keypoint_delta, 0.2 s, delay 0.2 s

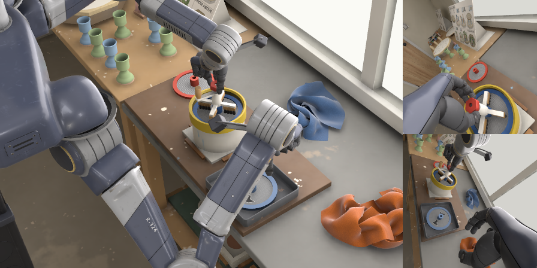R 83 953 899, 0 100 0, 22 0 98, 39, tips 15 20 124, 24 74 125, 7 74 125, -10 40 66, -21 39 60. L -26 1047 1257, 1 100 0, 32 0 -95, 23, tips 16 -28 124, 24 -66 125, 6 -66 125, -10 -40 61, -21 -40 55. Base. Camera 1253, -4 70 72, 100 6 0

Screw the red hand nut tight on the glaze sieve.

R500500500501500504499500495t500501500i500499500m500500500r500501500l500500500 L499499500472501518529501483t500474490i498512496m500513494r500499496l500499497 B500500500
